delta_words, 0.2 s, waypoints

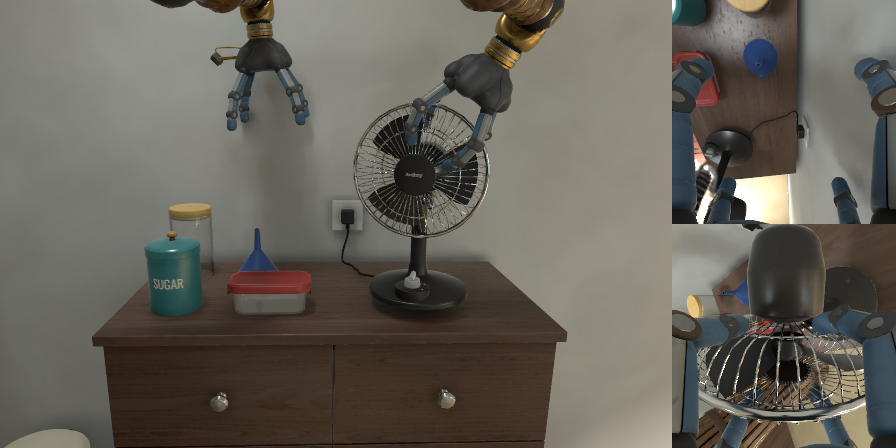R 193 64 948, -48 82 31, 28 48 -84, 111, tips 0 -65 178, 61 -6 178, -5 65 178, -62 9 178. L -158 20 1211, 9 99 9, -70 0 71, 195, tips 0 110 179, 110 0 179, 0 -110 179, -110 0 179. Camera 413, 0 23 97, 100 -1 0

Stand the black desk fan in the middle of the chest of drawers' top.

R left 3 up 5 away 2 tipaway 1 ccw 1 tipleft 1 close 15t500521495i468507491m505463490r535490489 L left 1 tipaway 0
